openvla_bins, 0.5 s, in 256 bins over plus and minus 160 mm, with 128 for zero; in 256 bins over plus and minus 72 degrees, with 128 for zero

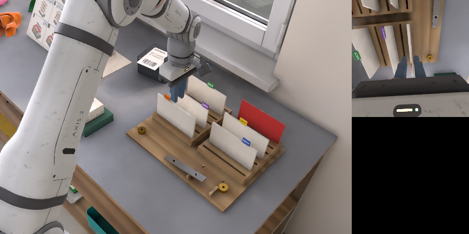R 4 -61 1024, -6 71 71, -69 48 -54, 16. Camera 826, 6 -71 -70

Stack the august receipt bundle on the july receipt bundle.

126 151 150 127 128 128 37
